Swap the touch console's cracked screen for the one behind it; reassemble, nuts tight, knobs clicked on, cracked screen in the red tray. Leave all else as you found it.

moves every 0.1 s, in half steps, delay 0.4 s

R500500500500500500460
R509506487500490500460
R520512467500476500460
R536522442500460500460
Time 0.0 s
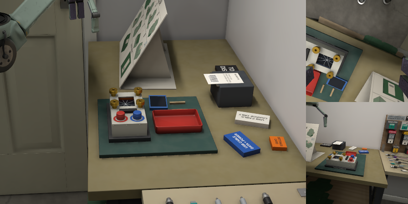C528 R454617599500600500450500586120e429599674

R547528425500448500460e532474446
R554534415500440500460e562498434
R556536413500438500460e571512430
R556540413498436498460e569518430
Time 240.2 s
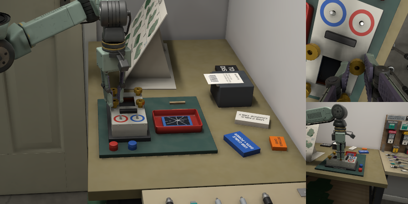C528 R476659571500600500405500468022e455618656

R500502500500626500500e498494500
R500502500500628500500e500500500
R500502500500626500500e498494500
R500502500500626500500e502504498
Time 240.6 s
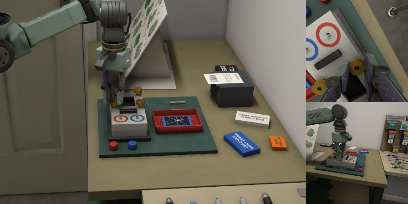C528 R476659571500600500415500553022e455618656

R500502500500628500500e500500500
R500502500500626500500e504508498
R500502500500620500500
R500502500500576500500
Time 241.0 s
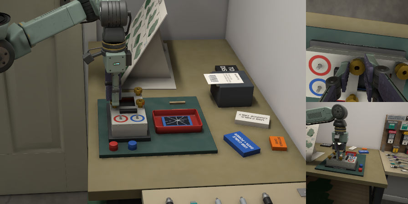C528 R476659571500600500488500599022e454618656

R500502500500530500500
R500502500500506500500
hold
R500502500500500500510
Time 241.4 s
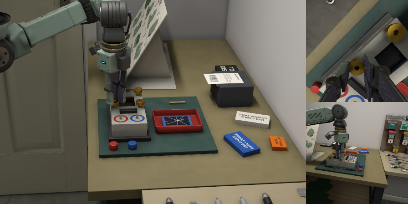C528 R476660571500600500569500572022e455620656

R500502500500498500509
R500502500500488500500
R500500500500448500500
R500500500500404500500
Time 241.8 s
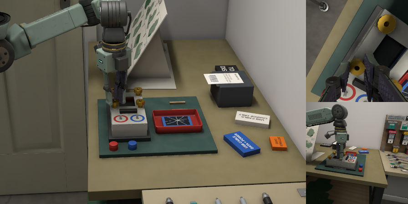C528 R476660571500600500578500562022e456621656

R500500500500378500500
R500500500500374500500e476448502
R500500500500372500500
R500498500500374500500e490478501
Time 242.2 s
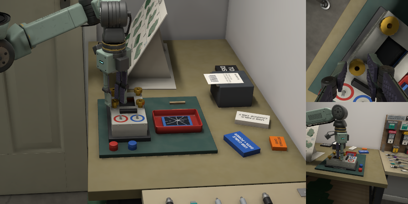C528 R476660571500600500569500572032e455620656

R500498500500372500500e500500502
R500500500500372500500e502504500
R500500500500372500500e502506500
R500500500500376500500e498498502
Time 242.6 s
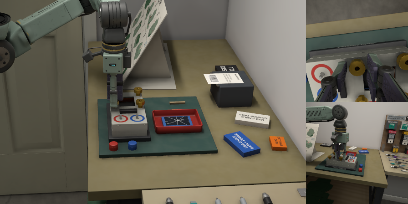C528 R476660571500600500490500599032e451610656

R500500500500372500500e502504500
R500500500500372500500e496492500
R500500500500376500500e500500500
R500500500500376500500e498496500
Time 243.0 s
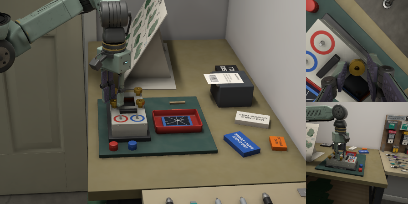C528 R476660571500600500410500544032e451610657

R500500500500374500500e500502500
R500500500500374500500e500502502
R500500500500374500500e500498500
R500500500500374500500e502504500
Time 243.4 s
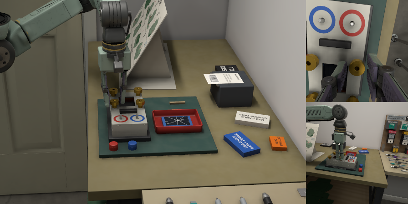C528 R476660571500600500405500468032e451610657

R500500500502372500500e500498498
R500500500500372500500e502504498
R500500500500372500500e500500500
R500500500500382500469e502504500
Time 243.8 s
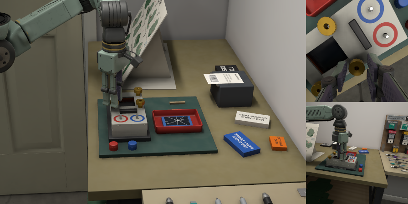C528 R477660571500600500465500406032e450610657

R500500500500424500500
R500500500500476500500
R500500500500546500500
R502500500500596500500e520542497
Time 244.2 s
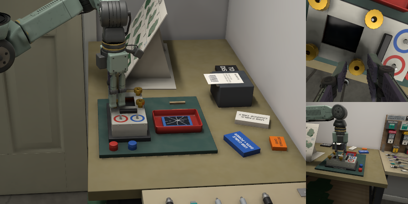C528 R476660571500600500552500414032e451610657

R500500498500622500500
R500500498500628500500
R500500498500630500500e508518499
R500500498500630500500e498496502
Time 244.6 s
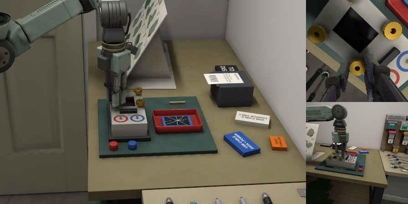C528 R476660571500600500569500427023e451611657

R500500498500628500500e498496502
R500500498500628500500e498498502
R500500500500626502500e500500500
R500500500500626502500e500498500
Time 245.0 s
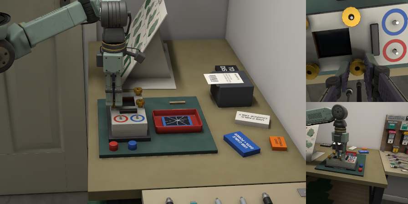C528 R477660571500600500489500401022e455619656

R500500500500626500500e502504500
R498500500498628500500e500502500
R500500500500624502500e502506500
R500500500500626502500e500500500
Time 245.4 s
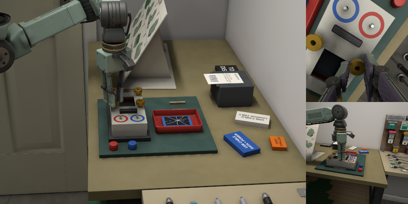C528 R477660571500600500415500447022e454618656

R500500500500628500500e500502500
R500500500500628500500e498496500
R500500500500626500500e502504500
R500500500500626500500e500498500
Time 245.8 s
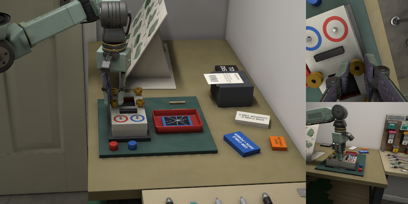C528 R477660571500600500410500543022e455619656

R500500500500626500500e500500500
R500500500500626500500e498496500
R500500500500626500500e502504500
R500500500500620500500
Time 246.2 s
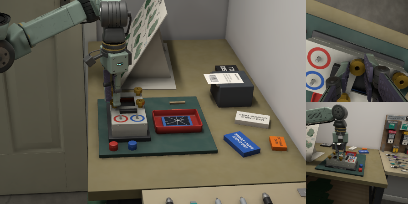C528 R476660571500600500467500594022e455619656

R502500500500578500500
hold
hold
hold
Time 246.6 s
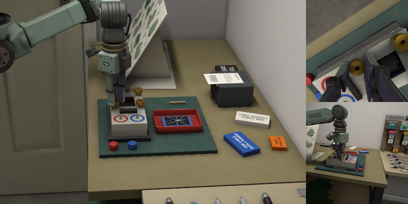C528 R476660571500600500552500585022e455619656

R502500500500498500510
R502500500500490500509
R500500500500448500500
R500500500500404500500
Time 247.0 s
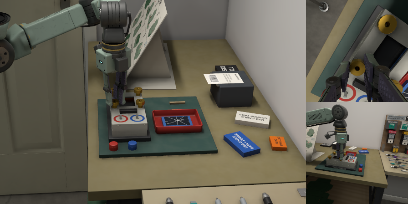C528 R476660571500600500578500562022e456621656

R500500500500380500500e478450505
R500500500500372500500
R498500500500372500500
R500498500500372500500e490480501
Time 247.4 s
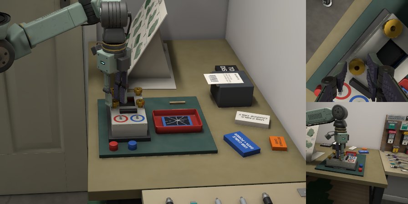C528 R477660571500600500562500579031e455620656

R500500500500374500500e500500502
R500500500500374500500e502504502
R500500500500374500500e502504502
R500500500500374500500e498498502
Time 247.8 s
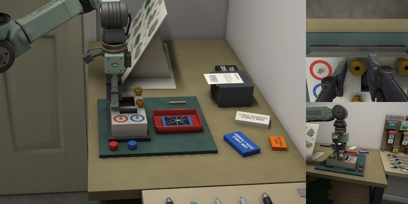C528 R476660571500600500467500594031e450609656

R500500500500372500500e502504500
R500500500500374500500e500500500
R500500500500374500500e500502500
R500500500500372500500e500502500
